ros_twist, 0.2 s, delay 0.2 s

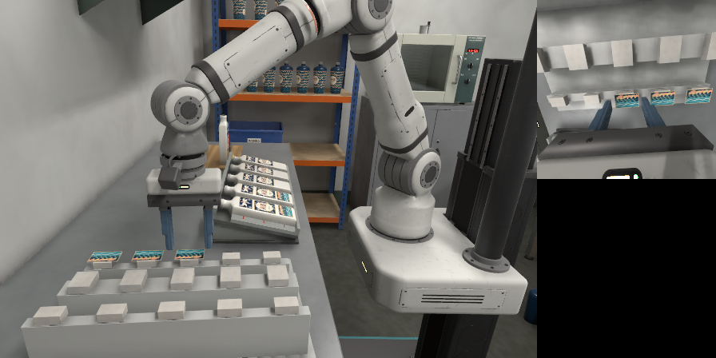R 530 286 74, 0 0 -100, 99 10 0, 52. Base. Camera 405 810 383, -1 -94 -35, -100 0 2

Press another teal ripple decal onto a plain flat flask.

twist: {linear: {x: -0.003, y: 0.001, z: -0.036}, angular: {x: 0.00, y: 0.00, z: 0.00}}
gripper: {position: 0.052}
cmd_vel: {linear: {x: 0.000, y: 0.000}, angular: {z: 0.00}}
